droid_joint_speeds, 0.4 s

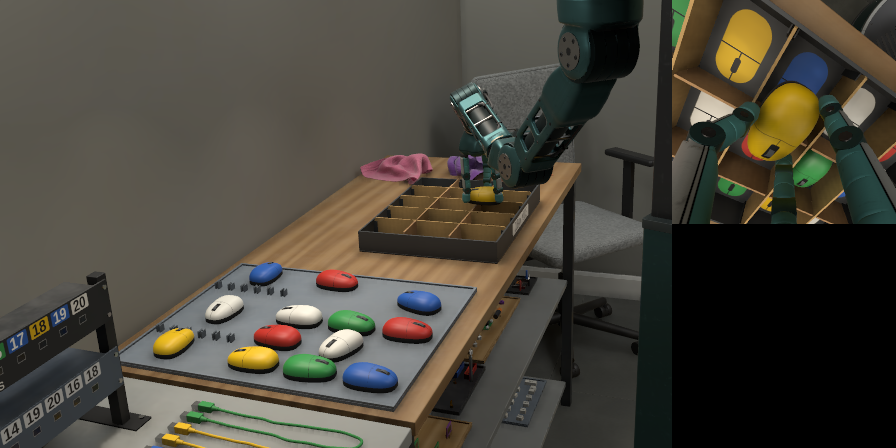R joints 27 38 79 -28 -84 -146, 533 -297 94, -4 -6 -100, -39 92 -4, 66, tips 0 -35 160, 39 23 164, -38 22 164. Torso joints 652. Base. Camera -644 1290 701, 69 -65 -32, -70 -71 -7

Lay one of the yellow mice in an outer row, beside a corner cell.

[0.28, 0.22, -0.45, 0.07, 0.35, -0.10, 0.65, 0.000, 0.000, 0.000, 0.000, 0.000, 0.000, 0.000, 0.000, 0.000, 0.000, 0.000, 0.000, 0.000]
